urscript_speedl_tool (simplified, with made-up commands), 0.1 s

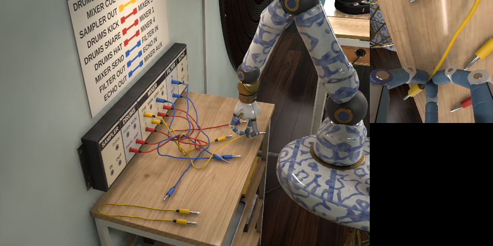R 177 869 1197, 0 100 0, -48 0 87, 3, tips 0 -13 134, 9 5 133, -5 3 135. Base. Camera 896, -3 56 83, 100 5 0

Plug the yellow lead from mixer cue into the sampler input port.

speedl(in_tool([-0.003, -0.002, -0.011, 0.00, 0.00, 0.00]), a=5)
rq_move(255)
set_thumb([0.000, 0.027, -0.019])
set_index([-0.040, -0.021, -0.021])
set_middle([0.036, -0.025, -0.026])
set_base([0.000, 0.000, 0.00])
